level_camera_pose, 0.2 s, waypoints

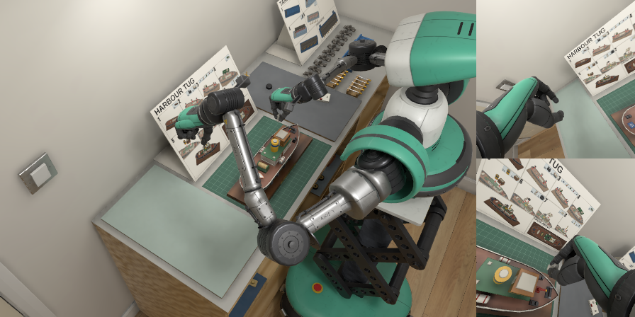R 136 995 1010, -4 100 4, -75 -6 66, 0, tips 15 32 124, 17 50 125, 6 45 63, -10 43 56, -22 41 51. L -104 790 719, 1 100 0, 84 -1 -54, 9, tips 15 -30 124, 15 -64 125, 6 -43 74, -10 -40 66, -22 -39 59. Base. Camera 1155, 0 77 64, 100 0 0
R534749502496600504425494566000t500500500i500500500m500500500r500500500l500500500 L474698430501600500584499446009t500500500i500500500m500500500r500500500l500500500 B500500500

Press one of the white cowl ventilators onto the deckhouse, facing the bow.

R527749487496600504422494562000t502514496i502487495 Lr500500499
